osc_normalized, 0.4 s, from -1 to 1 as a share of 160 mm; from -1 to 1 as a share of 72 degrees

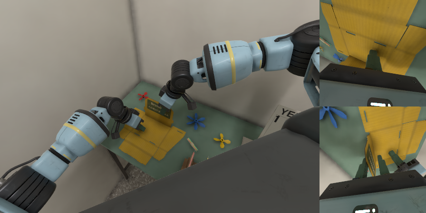R 496 -189 114, 20 16 -97, -63 78 0, 29. L 500 -80 17, -7 -47 -88, 80 50 -33, 0. Base. Head -21 50. Camera 134 -27 596, 61 -23 -76, -36 -93 0

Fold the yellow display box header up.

[-0.006, 0.003, 0.006, -0.001, -0.004, -0.004, 1.00, 0.032, 0.029, 0.106, 0.007, -0.012, -0.003, 1.00, 0.000, 0.000, 0.000, 0.000, 0.000]
